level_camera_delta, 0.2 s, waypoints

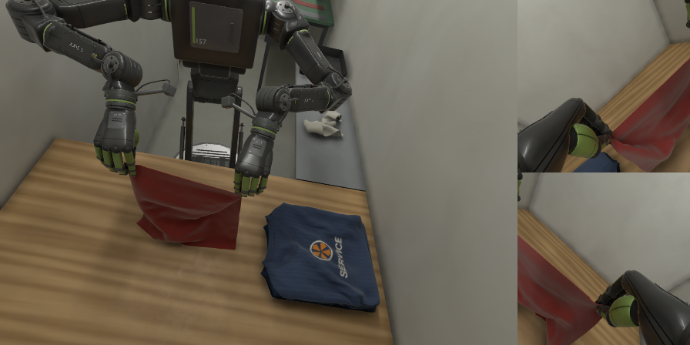R -213 549 390, 2 97 -26, 7 -26 -96, 0, tips 16 46 124, 22 53 127, 5 48 125, -13 47 122, -28 49 109. L 50 551 365, -5 97 -25, 25 26 93, 0, tips 13 -44 123, 21 -49 125, 2 -50 126, -13 -47 122, -28 -49 109. Base. Camera 827, 14 79 60, 99 -17 0

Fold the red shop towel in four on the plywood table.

R502506521502499500500t504531482i496475488m500491495r500500500l500500500 L501506520503500500500t507469483i498520490m502510494r500499500l500500500 B500500500
